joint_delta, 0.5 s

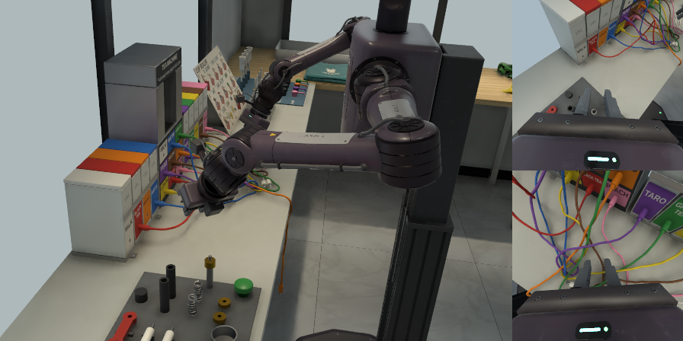R joints 28 87 -56 110 -37 -3 70, 449 -347 890, 39 29 -87, 58 -81 0, 24. L joints 75 98 -88 122 -40 14 66, 441 300 1015, 43 -51 -74, -77 -64 0, 24. Torso joints 785. Base. Camera 181 1315 1620, 11 -89 -44, -99 -15 5

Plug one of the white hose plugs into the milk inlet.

R504505501490426593301500 B500500500
